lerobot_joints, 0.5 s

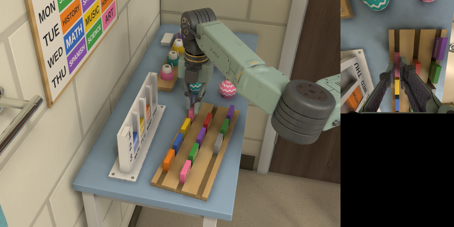R joints -67 100 84 110 79 92 44, 680 93 60, 0 0 -100, -100 -4 0, 11. Torso joints 561. Base. Camera 393 966 757, 30 -72 -62, -92 -39 1
{"j1.pos": -67.4, "j2.pos": 99.8, "j3.pos": 83.9, "j4.pos": 109.8, "j5.pos": 78.7, "j6.pos": 92.4, "j7.pos": 44.3, "grip.pos": 9, "t1.pos": 561.4, "forward.pos": 0.0, "left.pos": 0.0, "turn_left.pos": 0.0}

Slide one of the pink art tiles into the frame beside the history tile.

{"j1.pos": -63.9, "j2.pos": 107.1, "j3.pos": 76.6, "j4.pos": 98.6, "j5.pos": 70.8, "j6.pos": 100.1, "j7.pos": 46.6, "grip.pos": 0, "t1.pos": 561.4, "forward.pos": -0.1, "left.pos": 0.0, "turn_left.pos": 0.0}
